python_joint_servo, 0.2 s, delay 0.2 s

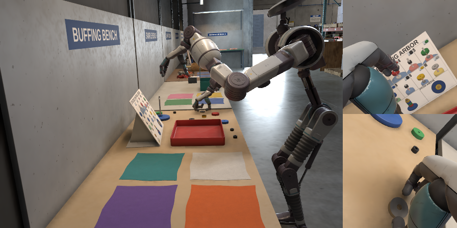R joints 27 54 -19 117 32 -66 36, 619 -357 8, -1 -1 -100, 100 0 -1, 29, tips 24 24 133, 25 92 135, 9 54 93. L joints 85 32 -38 106 42 -104 42, 776 151 376, 0 0 -100, -100 0 0, 119, tips 22 14 152, 30 -130 154, 6 -130 154. Torso joints 488. Base. Camera 614 2005 586, 10 -96 -24, -99 -9 -5
right.servo_j([0.478, 0.942, -0.339, 2.035, 0.554, -1.144, 0.628])
right.gripper.move(0.029)
right.move_thumb(0.024, 0.024, 0.133)
right.move_index(0.025, 0.092, 0.135)
right.move_middle(0.009, 0.054, 0.093)
left.servo_j([1.479, 0.558, -0.672, 1.844, 0.725, -1.823, 0.736])
left.gripper.move(0.119)
left.move_thumb(0.022, 0.014, 0.152)
left.move_index(0.030, -0.130, 0.154)
left.move_middle(0.006, -0.130, 0.154)
torso.move(0.488)
base.move(0.000, 0.000, 0.000)

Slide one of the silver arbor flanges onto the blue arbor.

right.servo_j([0.475, 0.938, -0.341, 2.030, 0.547, -1.138, 0.628])
right.gripper.move(0.028)
right.move_thumb(0.024, 0.026, 0.133)
right.move_index(0.025, 0.090, 0.135)
right.move_middle(0.009, 0.054, 0.092)
